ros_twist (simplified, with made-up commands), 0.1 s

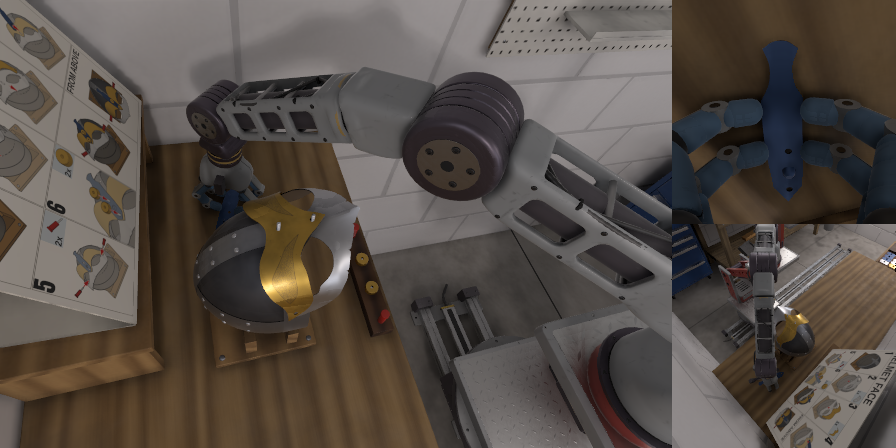R 806 -534 -1, 1 0 -100, -92 39 0, 25, tips 19 -22 131, 18 19 131, -18 20 131, -18 -20 131. Base. Camera 821 -40 702, -26 -49 -83, -95 26 15

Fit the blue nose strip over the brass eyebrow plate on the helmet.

twist: {linear: {x: 0.000, y: 0.000, z: 0.000}, angular: {x: 0.00, y: 0.00, z: 0.00}}
gripper: {position: 0.008}
thumb: {thumb_x: 0.000, thumb_y: 0.014, thumb_z: -0.019}
index: {index_x: 0.000, index_y: -0.032, index_z: -0.010}
middle: {middle_x: 0.000, middle_y: -0.041, middle_z: -0.024}
ring: {ring_x: 0.000, ring_y: 0.031, ring_z: -0.023}
cmd_vel: {linear: {x: 0.000, y: 0.000}, angular: {z: 0.00}}
